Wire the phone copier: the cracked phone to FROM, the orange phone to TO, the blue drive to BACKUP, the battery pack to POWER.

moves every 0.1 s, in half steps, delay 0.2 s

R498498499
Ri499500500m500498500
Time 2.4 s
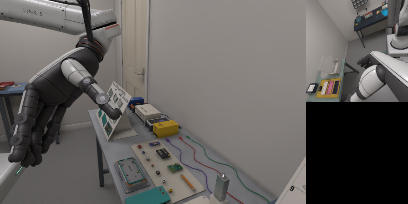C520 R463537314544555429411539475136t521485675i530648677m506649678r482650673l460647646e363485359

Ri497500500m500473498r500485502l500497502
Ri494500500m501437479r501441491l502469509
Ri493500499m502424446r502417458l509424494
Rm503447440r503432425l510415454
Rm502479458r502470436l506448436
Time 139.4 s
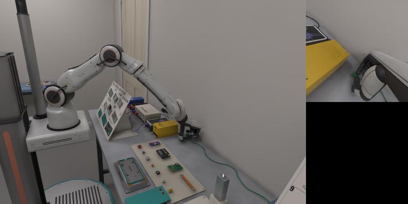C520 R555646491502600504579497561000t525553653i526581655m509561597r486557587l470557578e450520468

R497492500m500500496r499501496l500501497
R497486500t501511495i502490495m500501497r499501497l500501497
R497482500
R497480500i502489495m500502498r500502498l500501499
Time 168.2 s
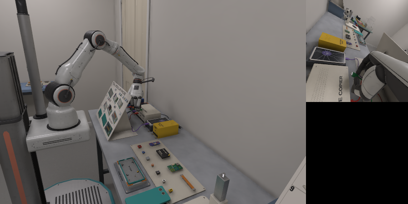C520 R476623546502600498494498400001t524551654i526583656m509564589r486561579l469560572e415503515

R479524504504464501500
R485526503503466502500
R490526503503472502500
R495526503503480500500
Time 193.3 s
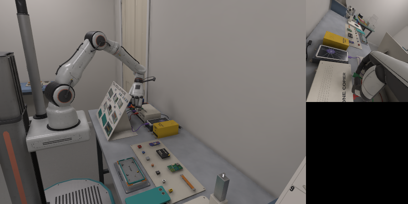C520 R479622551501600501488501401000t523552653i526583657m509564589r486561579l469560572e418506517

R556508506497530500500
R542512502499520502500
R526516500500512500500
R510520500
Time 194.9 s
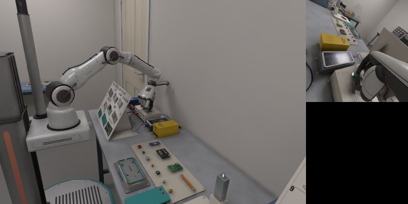C520 R495627554499600497459497409003t522550654i525584657m509564589r486561580l468560573e434525523

Rt502495501m500499508r500500505l500499502
Rm500497510r500499506l500498504
Rt502499501m499499510r500499504l501497508
Rm499500508r500496506l501499505
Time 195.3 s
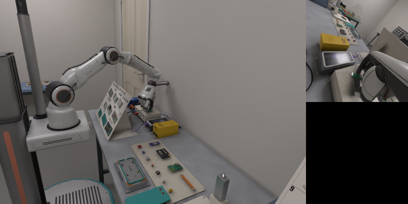C520 R495627554499600497459497409010t522545654i525589656m509563592r486560582l469559574e434525523

Rm500500503r500497506l500501504
Rm500501503r500499506l501500502
R493498499r500500503l500500502
R489498501r500500502
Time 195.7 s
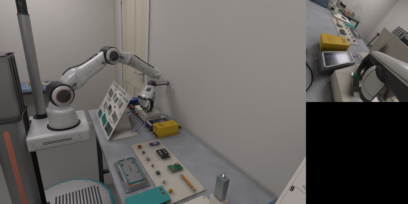C520 R495627554499600497459497409011t524544655i525590656m509561603r486557590l469557581e434525523

Rm500500501l500499502
Rr500500501l501499501
Rl501499501
Rl501499501
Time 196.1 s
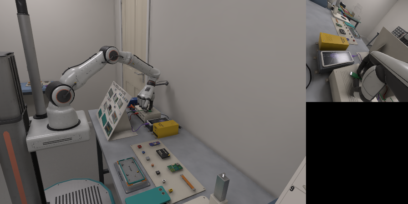C520 R493627555499600497459497409011t524544655i525590656m509562605r486557593l469557583e433524523

Rt500502500i500498500
R498502499500494500500t501503499r500500499
R498504499499486502500t500501500r500501500
R498504499t501503499i501497499m500500499r500500499l500500499
R498506499t501506497i501493497m500500496r500500496l501500496
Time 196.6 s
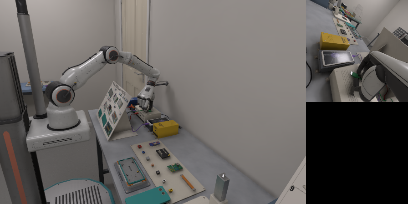C520 R493628555499600497462497407008t524546654i525589656m509562605r486557593l470555585e433524524

Rt501509497i501491497m500500495l501501496
R498504496i501494498m500500495r500500496l501501496
Rt500501501i500499501m500500495r500500496l501501496
Rt499496502i499503502m500500496r500500496
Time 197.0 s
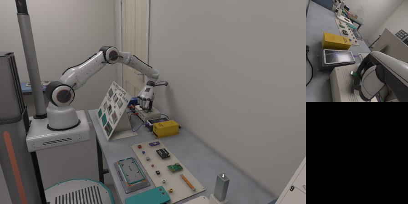C520 R493628555498600497465496406001t525551652i526584654m509561600r486557590l470556581e433525524

Rm500501496r500501497l500501497
R497506498m500501501r499502500l500500501
R497508498t500499501m500500504r499501503l500500503
Rm500500506r500500504l500499504
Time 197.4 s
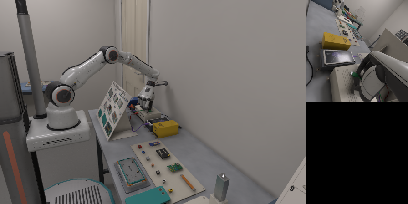C520 R493628555499600497465496406003t524549653i526585655m509562595r486557585l470557577e433524524

Rt500499502r500500504l500499503
Rm500500503l501499502
Rr500500502
Rt500500501i500500501m500500502l501500501
Rt500503500i500497500m499500500r500500499l500501500
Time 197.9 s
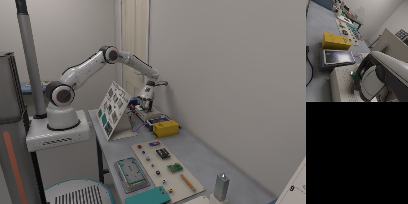C520 R493628555499600497465497406003t524549653i525585655m509562602r486558591l470556582e433524524

Rt501507498i501493498m500500496r500500496l500501497
Rt502510497i502490497
Rt501509497m500500496r500500496l501501497
Rm500500496r500501496l501501497
Rt501509497i501491497m500500496r500501496l501501497
Rm500500496r499501496l500501497
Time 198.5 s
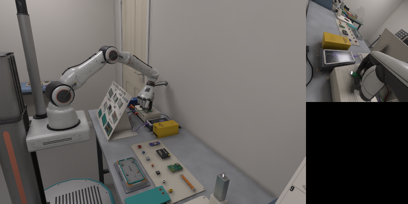C520 R493628555499600497465497406000t525551653i526583655m509562598r486558587l470557579e433524524

Rm500500496r499501496l500501497
R498502496
R498494496m500501497r500502497l500501497
R497488498500500500500
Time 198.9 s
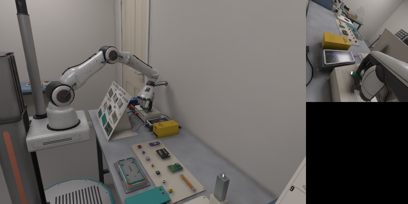C520 R493628555499600497465497406000t525551653i526583655m509562593r486559582l469558575e433524524

R498484499t502511496i502490496m500502498
R498480499
R500478497
R500474497
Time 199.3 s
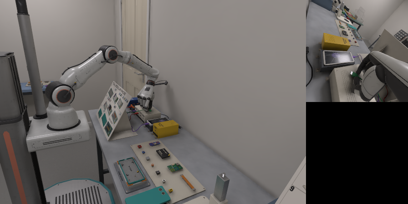C520 R493626555499600497465496406000t525551654i526583656m509563590r486560579l469559572e432523524

R500474497
R498482499
hold
hold
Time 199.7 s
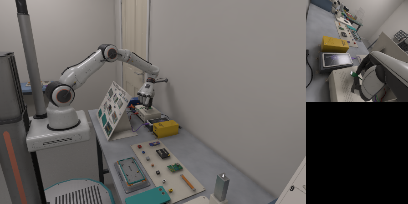C520 R493621555499600497465497406001t525552654i526583656m509564589r486560579l469559572e431521523

hold
hold
hold
R483498492500490500500
R467496487498478499500
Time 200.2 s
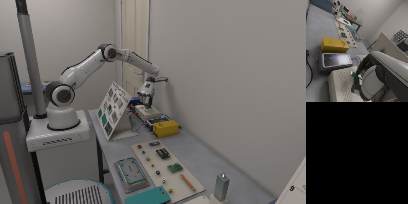C520 R493621555498600497465496406001t525552654i526583656m509564589r486560579l469559572e431521523

R454494484498468499500
R450498483498464499500
R448502482498464499500
R448506482500464500500
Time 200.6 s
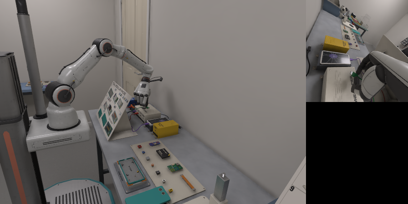C520 R486621552500600496483496402001t525552654i526583656m509564589r486560579l469559572e425514521

R450512483502464501500
R454518487503464500500
R459526491503464500500
R467534494502466501500
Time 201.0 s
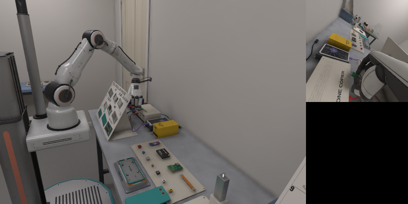C520 R475623549501600497511497401001t525552654i526583656m509564589r486560579l469559572e414503516

R478538496503470502500
R488538499503476502500
R497536500503486500500
R504534501
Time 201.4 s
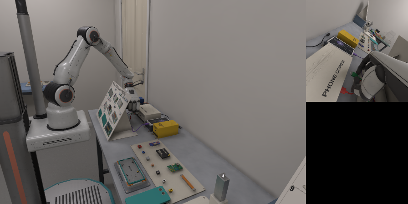C520 R469631548501600500535499406001t525552654i526583656m509564589r486560579l469559572e408499514

R504520498
R501504498
hold
hold
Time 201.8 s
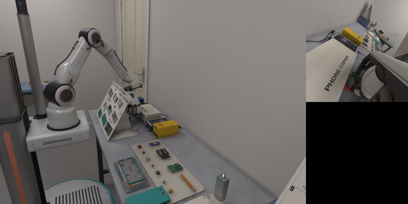C520 R469637549501600500539500408001t525552654i526583656m509564589r486560579l469559572e409501517

R504498498503502502500
R507498498505502504500
R507496498
R504498501
R506498502
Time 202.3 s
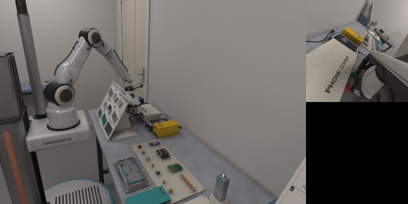C520 R470637549500600502538502407001t525552654i526583656m509564589r486560579l469559572e410501516

R507498501
R507498501
R504498501
R504498501500500500500
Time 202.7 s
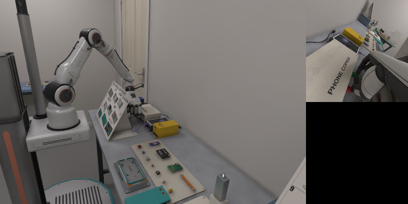C520 R471637550500600502538502407001t525552654i526583656m509564589r486560579l469559572e411501516

Ri502489494r499501500
hold
hold
hold
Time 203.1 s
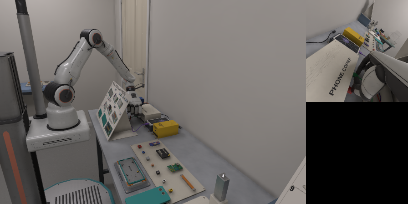C520 R472637550500600502538502407001t525552654i526583656m509564589r485561579l469559572e411502517

R501498498502500501500
R501498498503500502500
R503496500
R504496501503500500500
hold
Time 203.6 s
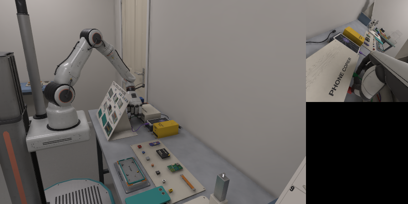C520 R472637550499600503537504407001t525552654i526583656m509564589r485561580l469559572e411502516

R504498501
hold
R504498501
hold
